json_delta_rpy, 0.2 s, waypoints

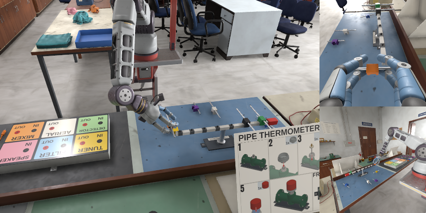R 811 33 77, -1 76 -65, 100 1 -1, 20, tips 18 -18 147, 18 18 147, -18 20 147, -18 -21 147. Base. Camera 1507 -143 681, -80 14 -59, 18 98 0

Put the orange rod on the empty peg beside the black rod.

{"arm": {"position": {"x": 7.0, "y": 49.6, "z": 35.0}, "rotation": {"roll": 0.2, "pitch": 0.1, "yaw": 0.1}, "thumb": {"thumb_x": 0.0, "thumb_y": 0.6, "thumb_z": 0.0}, "index": {"index_x": 0.0, "index_y": 0.6, "index_z": 0.1}, "middle": {"middle_x": 0.0, "middle_y": -7.0, "middle_z": -2.0}, "ring": {"ring_x": 0.0, "ring_y": 8.0, "ring_z": -2.0}}, "base": {"forward": 0.0, "left": -0.1, "turn_left": 0.0}}
